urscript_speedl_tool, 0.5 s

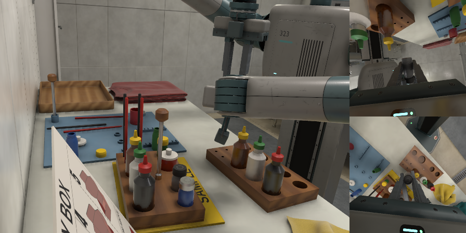R 166 178 780, 0 100 0, 84 0 -54, 31. L 169 230 788, 19 32 93, -98 0 20, 33. Base. Camera 429, 2 34 94, 100 -7 0

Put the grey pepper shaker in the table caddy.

speedl(in_tool([0.000, -0.001, 0.000, 0.00, 0.00, 0.00]), a=5) # right
rq_move(255) # right
speedl(in_tool([0.001, 0.000, 0.000, -0.01, 0.00, 0.00]), a=5) # left
rq_move(141) # left
set_base([0.000, 0.000, 0.000])
